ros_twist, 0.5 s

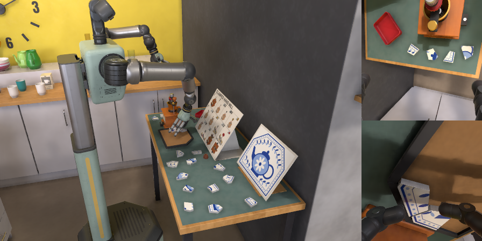R 495 68 31, -19 25 -95, -83 -55 2, 38, tips 0 -28 129, 23 103 129, 0 27 131, -23 100 131. L 494 358 325, 28 -21 -94, -93 16 -32, 126, tips 0 76 145, 23 -103 129, 0 -74 147, -23 -103 129. Base. Camera -146 -1482 903, 34 83 -44, 92 -39 -3

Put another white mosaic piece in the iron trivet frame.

right_twist: {linear: {x: -0.087, y: -0.227, z: 0.056}, angular: {x: -0.12, y: -0.13, z: 0.08}}
right_gripper: {position: 0.046}
right_thumb: {thumb_x: 0.000, thumb_y: -0.002, thumb_z: 0.000}
right_index: {index_x: 0.000, index_y: 0.000, index_z: 0.000}
right_middle: {middle_x: 0.000, middle_y: 0.000, middle_z: 0.000}
right_ring: {ring_x: 0.000, ring_y: 0.000, ring_z: 0.000}
left_twist: {linear: {x: 0.000, y: -0.001, z: 0.000}, angular: {x: 0.00, y: 0.00, z: 0.00}}
left_gripper: {position: 0.126}
left_thumb: {thumb_x: 0.000, thumb_y: 0.000, thumb_z: 0.000}
left_index: {index_x: 0.000, index_y: 0.000, index_z: 0.000}
left_middle: {middle_x: 0.000, middle_y: 0.000, middle_z: 0.000}
left_ring: {ring_x: 0.000, ring_y: 0.000, ring_z: 0.000}
cmd_vel: {linear: {x: 0.000, y: 0.000}, angular: {z: 0.000}}
